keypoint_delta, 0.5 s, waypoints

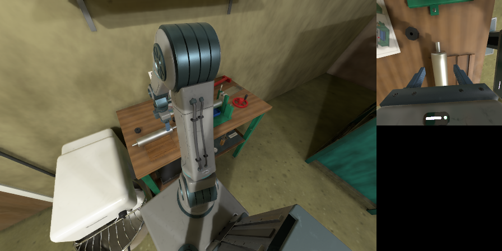R -132 543 470, 0 100 0, 50 0 -87, 72. Base. Head -38 50. Camera 635, 0 76 65, 100 0 0

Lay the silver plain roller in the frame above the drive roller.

R499511500500501500501500500 B500500500
